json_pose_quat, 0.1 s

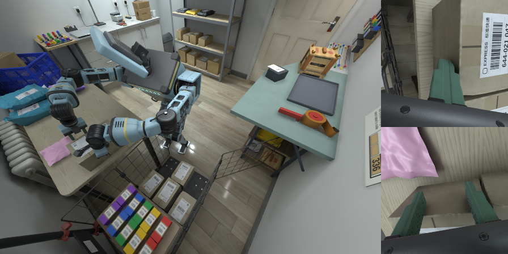R 619 -233 836, 15 -11 -98, -96 24 -17, 54. L 656 -38 837, 17 -42 -89, -46 -84 31, 0. Base. Camera 765 573 1490, -57 -27 -77, -41 91 -2
{"right": {"position": [0.619, -0.233, 0.836], "rotation": [0.024, -0.609, 0.788, -0.089], "gripper": 0.054}, "left": {"position": [0.656, -0.038, 0.837], "rotation": [0.191, 0.949, -0.213, 0.133], "gripper": 0.000}, "base": [0.000, 0.000, 0.000]}

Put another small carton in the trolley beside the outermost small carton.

{"right": {"position": [0.621, -0.224, 0.838], "rotation": [0.027, -0.611, 0.786, -0.087]}, "left": {"position": [0.651, -0.049, 0.839], "rotation": [0.198, 0.946, -0.219, 0.130]}}
